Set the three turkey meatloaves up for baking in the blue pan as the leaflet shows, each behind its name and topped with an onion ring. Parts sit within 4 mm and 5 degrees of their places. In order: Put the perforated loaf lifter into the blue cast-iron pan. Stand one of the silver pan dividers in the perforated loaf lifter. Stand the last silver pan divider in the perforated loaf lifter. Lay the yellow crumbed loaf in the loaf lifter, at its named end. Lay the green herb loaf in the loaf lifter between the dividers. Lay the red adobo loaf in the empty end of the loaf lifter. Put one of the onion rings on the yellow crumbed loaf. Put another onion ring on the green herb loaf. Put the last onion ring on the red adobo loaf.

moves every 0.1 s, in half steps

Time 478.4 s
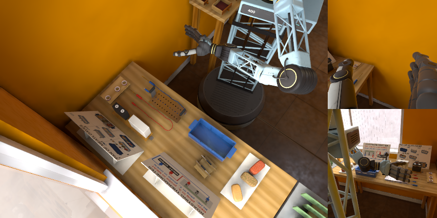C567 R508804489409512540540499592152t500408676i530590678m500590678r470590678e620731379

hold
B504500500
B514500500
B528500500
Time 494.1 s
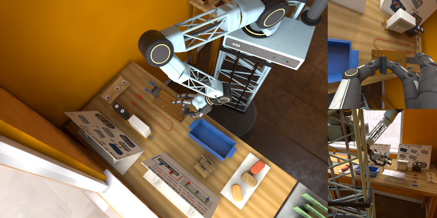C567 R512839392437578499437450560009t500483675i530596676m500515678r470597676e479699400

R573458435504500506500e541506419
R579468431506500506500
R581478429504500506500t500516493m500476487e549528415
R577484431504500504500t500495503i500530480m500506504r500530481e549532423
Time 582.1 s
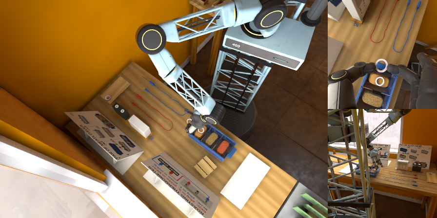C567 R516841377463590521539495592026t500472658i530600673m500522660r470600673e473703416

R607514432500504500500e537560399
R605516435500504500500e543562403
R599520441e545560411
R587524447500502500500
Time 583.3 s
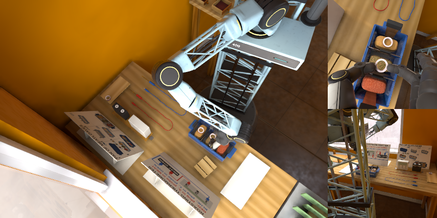C567 R549853358464591522543495590026t500472658i530600673m500522660r470600674e488724386

R498546502i500496502m500492497r500496502e508534500
R500536502t500506498m500491497r500496502e506530502
R500528500500500500500t500506498i500497502e506524500
R500522500t500504498m500493497
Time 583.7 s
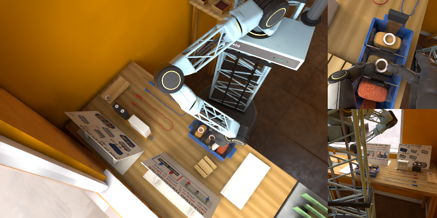C567 R549860358464590523543495590026t500472658i530596675m500522661r470596676e490731385

R500512500t500501499i500501500m500498499r500501500
Rt500499500i500501499m500500499r500501499
Ri500501499m500501500
Rt500498500m500502500
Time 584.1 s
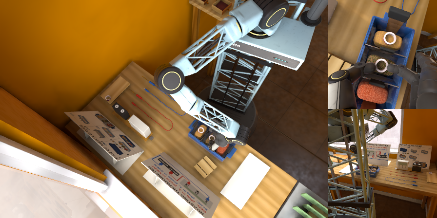C567 R549861358464591522543495590027t500472658i530597675m500522661r470597675e490732385

Rm500502500
Rt500499500i500512494m500504500r500511494
Rt500501500i500519489r500519489
Ri500519488m500502499
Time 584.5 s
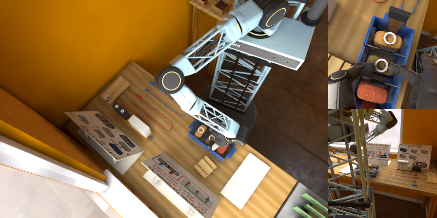C567 R549861358464591522543495590031t500471658i530611668m500526661r470610668e490732385

Ri500515489r500512492
Rt500501500i500510492r500510493
Rr500508494
Ri500503497r500505495
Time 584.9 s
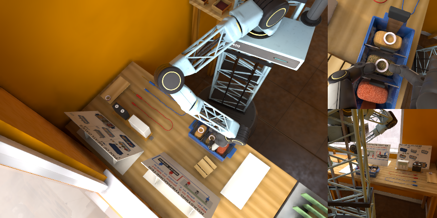C567 R549861358464591522543495590031t500472658i530623658m500526660r470623659e490732385

Rr500502498
R500496500i500501499r500504496
R500480500r500503497
R498460500r500505496
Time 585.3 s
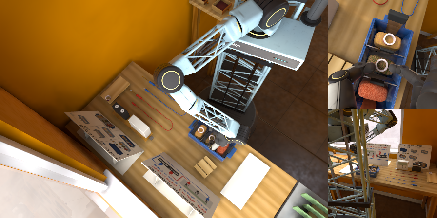C567 R548858358464591522543495590030t500472658i530624657m500526660r470621661e490730385

R488452498
R474452496500502500500t500498500m500502500
R444452501500506500500t500495500m500506500e467452542
R414452507500508498500t500494500m500506500e457446567
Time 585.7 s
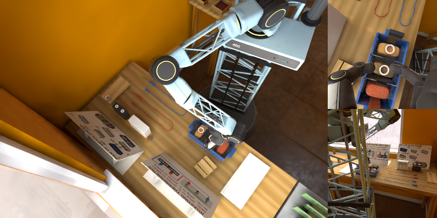C567 R540847357465591523545495589036t500469658i530624657m500529660r470624658e485721390

R390458518500508498500t500495500r500502498e451440585
R378464526500510498500e455438591
R376470530500510498500
R374474534500510500500e465444594
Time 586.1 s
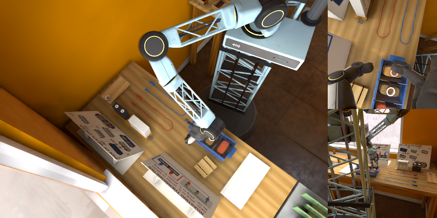C567 R517841362468591525550495586043t500466657i530624657m500532660r470623659e475707409

R375480538500510500500e471456594
R377486540498510500500e477464592
R377488542498510500500e483468586
R377488542500510498500e487466580
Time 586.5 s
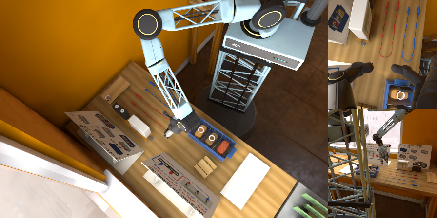C567 R487837372471592527558495582043t500466658i530624657m500532660r470623659e470699430

R377492544500510498500e491474574
R379496546498510500500e495482566
R379498548498510500500e497486562
R379500548498508500500e497494560
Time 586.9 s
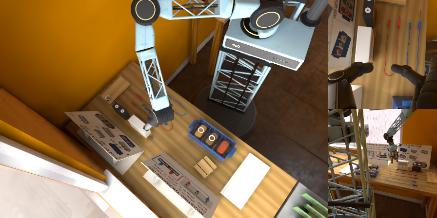C567 R460836382474592529564494577043t500466658i530624657m500532660r470623659e468694444

R379502550498508500500e497504556
R381506552498510500500e499508546
R383510552498510500500e501510542
R383510552498510500500e501516536
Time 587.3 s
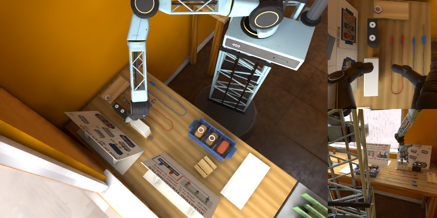C567 R434838393477593529569494572043t500466658i530624657m500532660r470623659e468696455

R383512554498510500500e500522532
R385518558500508500500e500534528
R387522560500508502500
R389526560498510502500
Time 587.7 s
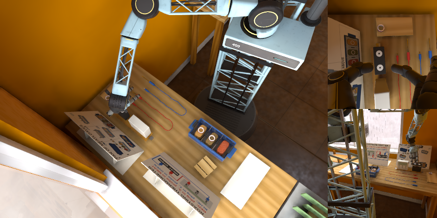C567 R408842405480593531574494567043t500466658i530624657m500532660r470623659e468703460

R393534562498510502500
R397540565498510502500
R411548565498508500500
R425552563498508502500
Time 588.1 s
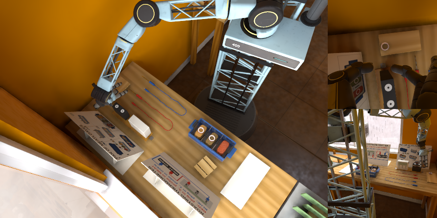C567 R387851420484594531579494561043t500466658i530624657m500532660r470623659e468716461

R447558559498506502500
R467560552500506502500
R489562544500506502500
R504560534
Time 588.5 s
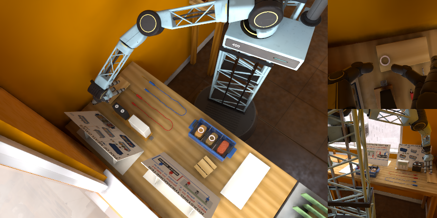C567 R381864431485594531582494557043t500466658i530624657m500532660r470623659e470730460

R512546524500502502500
R514530514
R508514506
hold
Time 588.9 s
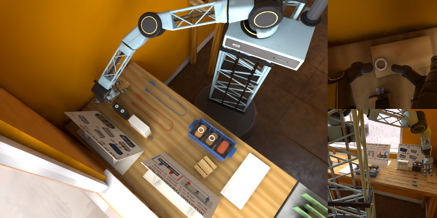C567 R383870434485594531582495557043t500466658i530624657m500532660r470623659e471734461

hold
hold
R500508500
R500514498
R500518498
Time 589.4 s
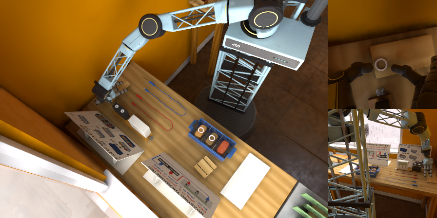C567 R383872434485594531582494557043t500466658i530624657m500532660r470623659e472736460

R498514500500500502500
R500510500
hold
hold
Rt500504500m500498500r500502498
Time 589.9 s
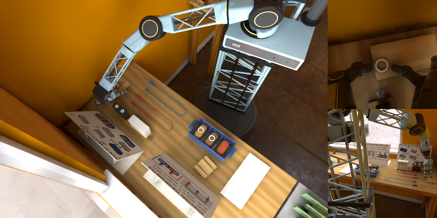C567 R383874434484594531582495557043t500466658i530624657m500532660r470623659e472738459

Rt500507500m500495500
Rm500492500
Rm500490500
Rt500503500m500495500
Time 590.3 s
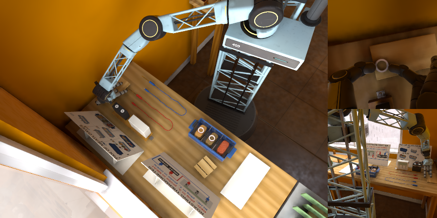C567 R383874434484594531582495557028t500472658i530624657m500523660r470622659e472738459

Rm500496500
Rt500498500m500499500
Rt500499499i500498502m500496498r500501499
Rt500501499i500493506m500495498r500497503
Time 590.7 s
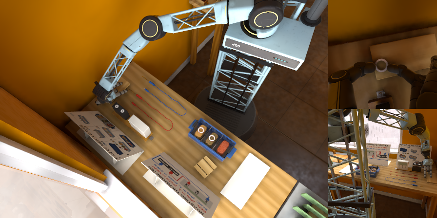C567 R383874434484594531582495557027t500471658i530623658m500521660r470621660e472738459

Rt500503499i500493506m500494498r500494505
Ri500492506r500493505
Rt500504499i500492506r500494505
Ri500492506r500494504
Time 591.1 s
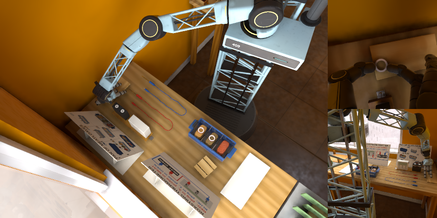C567 R383874434484594531582495557026t500472658i530614666m500521660r470614666e472738459

R500498500i500492505r500493505
R500486500i500492505r500495503
R498470498i500493504r500496503
R496450490500498500500i500493504r500497502e492466514
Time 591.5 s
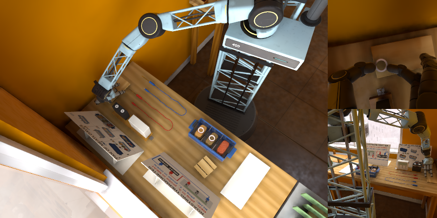C567 R382869433484594531582495557026t500472658i530604672m500521660r470608670e471735460

R494434478500496500500e492456514
R506428468500494500500r500500499
R523428458500494500500r500500499
R547432445500492498500r500499500
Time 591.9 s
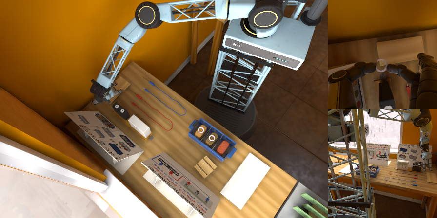C567 R385854425482594530579496561025t500472658i530601674m500521660r470606671e469723464

R565434435500490498500r500495503
R581440429500488498500
R593450427500488498500
R601460427500488498500
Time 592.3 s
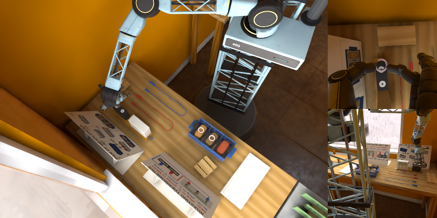C567 R403842410479594528573496568025t500472658i530601674m500521660r470601674e468706465

R603466427500488498500e500454488
R605472429500488498500e500464482
R607478430500490498500e500468474
R611482430500490498500e500474468
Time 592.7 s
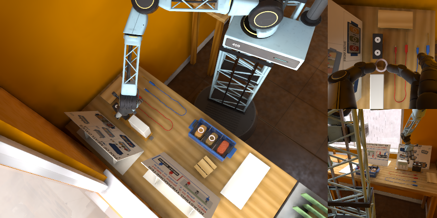C567 R426836395476594526567496574025t500472658i530601674m500521660r470601674e468696461

R611484432500488498500e499480462
R613488434502488498500e499486458
R613490436500488498500
R615494436500488498500
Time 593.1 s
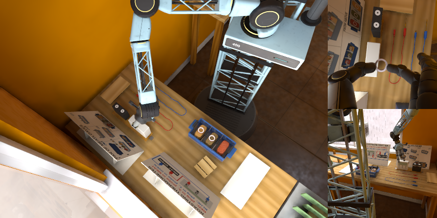C567 R451833381474594524560496580025t500472658i530601674m500521660r470601674e468692452

R613496438500490498500e501500446
R615498440500490498500e503508440
R615500442502488498500e503512438
R617502444502488498500e505514432
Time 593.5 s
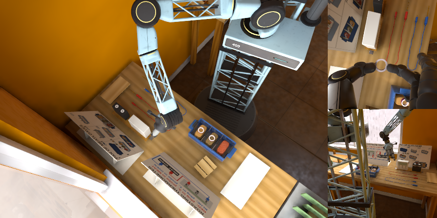C567 R476833368473594522553495585025t500472658i530601674m500521660r470601674e469693439

R617504444500488498500e509516424
R617506446500488500500e511524424
R619508448500488500500
R619512452500488500500
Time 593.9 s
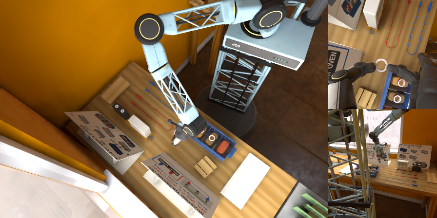C567 R501834357471594519545495589025t500472658i530601674m500521660r470601674e471697422

R619512452500488498500e525534412
R621516456500490498500e527542416
R621518460500490498500
R624522466500488500500e541546407
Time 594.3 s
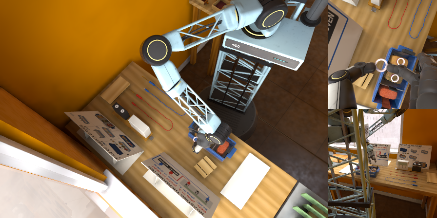C567 R527838348470594517537495593025t500472658i530601674m500521660r470601674e478705402

R624524468500488500500e547552409
R622530476500488500500e551556413
R618532484500488498500
R604534495500490498500
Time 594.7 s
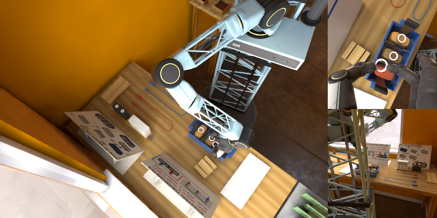C567 R554844343469594515529495596025t500472658i530601674m500521660r470601674e489717383

R580530501498494500500
R554522505498496500500
R532514506e518524484
R514508504e504514498
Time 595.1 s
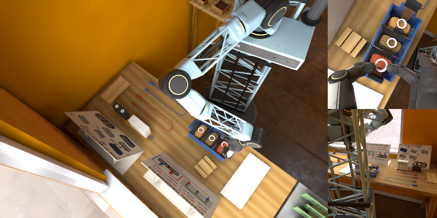C567 R564849344468594513526495596025t500472658i530601674m500521660r470601674e496723374

Re500506502
hold
hold
R500522502500498500500t500505498i500498501m500493498r500498500
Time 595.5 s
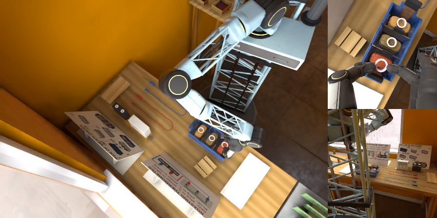C567 R564849344468594513526495596025t500472658i530601674m500521660r470601674e496724375

R500544504t500506497i500496502m500493497r500497501
R500546504i500496502m500492497r500496502
R502536500t500506497i500496501r500497502
R500528500i500497501m500491496r500497501
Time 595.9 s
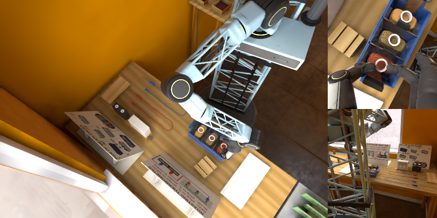C567 R564859345468594513526495597025t500472658i530595676m500521660r470597676e498729374

R500522502t500505498i500499500m500493497
Rt500502499i500501500m500498499r500501500e500512504
R500502500t500499500i500502500m500501500r500502499
hold
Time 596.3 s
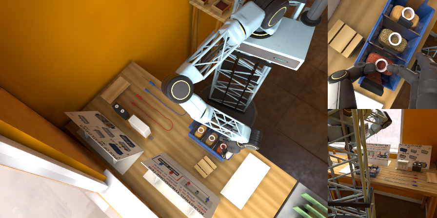C567 R564861345468594513526495597026t500472658i530597676m500521661r470597675e498732374

Rt500498500m500501500
Rt500498500i500505497m500503500r500506497
Rt500499500i500515491m500504500r500514492
Rt500501500i500516490r500517490
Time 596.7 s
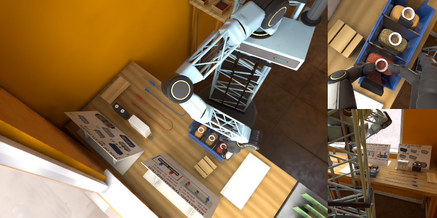C567 R564861345468594513526495597030t500471658i530606671m500524661r470606670e498732374

Ri500516489r500516490
Ri500514490r500512491
Ri500510492r500510492
Ri500506495
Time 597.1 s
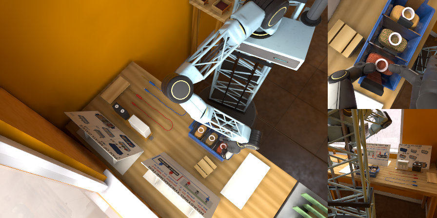C567 R564861345468594513526495597030t500472658i530622659m500526661r470621659e498732374

Ri500502498
Ri500503497r500502498
R500498500i500505496
R500482500
R500462500
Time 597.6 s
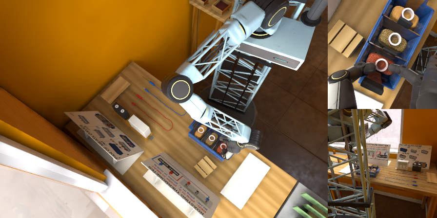C567 R564859345468594513526496597030t500472658i530623658m500526661r470624657e498731374

R502440502502500504500i500501499
R506422504504500510500t500499500m500502499e508456480
R516404510506498520500t500495500m500505499e525452460
R522398518508498526500t500492501m500508500
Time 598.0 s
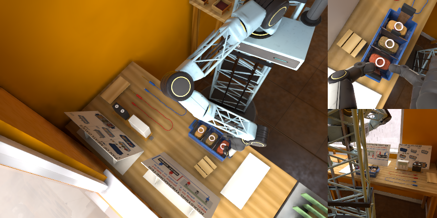C567 R566843346461591514525495597033t500471658i530625657m500527660r470624657e499721370

R526406520508500526500t500490505m500510505
R524420520506500522500t500488510m500511510
R518438516506500516500t500488514m500512514
R510458510504500512500t500488514m500511513e530466470
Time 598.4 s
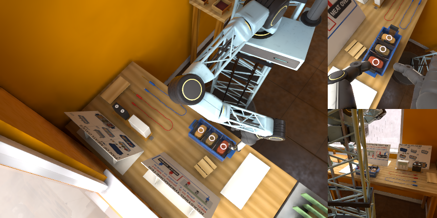C567 R570825350448584518525495597061t500457667i530625657m500542670r470624657e507711360

R504478504t500489509m500510508e522474476
Rt500489504m500509503
Rt500489501m500510501
Rt500489499m500511500
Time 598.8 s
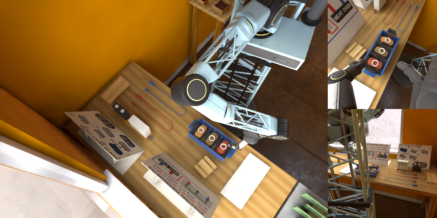C567 R570822351446582518525495597088t500443677i530625657m500554678r470624657e510708358

Rt500490499m500511500
Rt500493499m500508500
hold
hold
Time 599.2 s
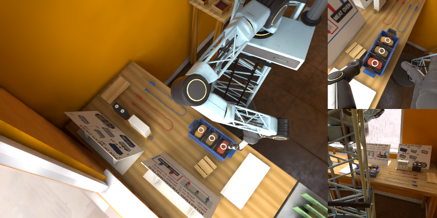C567 R570822351446582518525495597108t500433676i530625657m500565678r470624657e510708358

hold
hold
hold
hold
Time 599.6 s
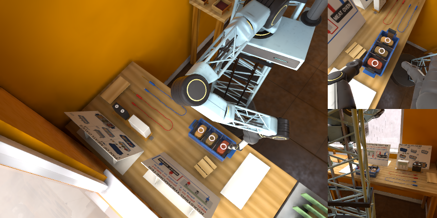C567 R570822351446582518525495597109t500433676i530625657m500565678r470624657e510708358

hold
hold
